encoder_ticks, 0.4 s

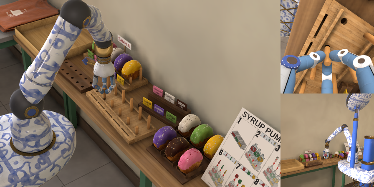R joints 9 30 34 115 -25 42 44, 449 136 73, 0 0 -100, 100 -6 0, 8, tips 0 -12 146, 11 6 146, -10 5 146. Torso joints 508. Base. Camera -319 -1092 1170, 49 62 -61, 80 -60 3
2150,2394,2438,3358,1762,2523,2551,8,0,-12,146,11,6,146,-10,5,146,508,0,0,2048

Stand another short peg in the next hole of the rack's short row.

2138,2405,2425,3363,1749,2506,2564,0,0,-8,144,4,2,142,-3,2,142,508,0,0,2048
